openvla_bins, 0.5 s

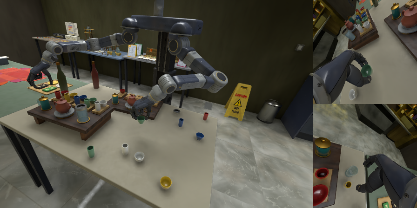R -715 -125 885, -8 86 50, -73 29 -62, 69, tips 15 4 125, 24 89 126, 7 89 125, -10 40 66, -21 39 60. L -80 71 744, -9 87 48, 99 12 -4, 36, tips 15 -20 124, 24 -71 125, 6 -72 125, -10 -42 56, -22 -42 51. Base. Camera 560, 9 -87 -49

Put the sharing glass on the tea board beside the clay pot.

114 178 130 126 144 137 184 128 128 128 128 128 128 128 128 128 128 128 128 128 128 128 132 82 199 122 193 165 56 128 128 128 128 128 128 128 128 128 128 128 128 128 128 128 128 128 128
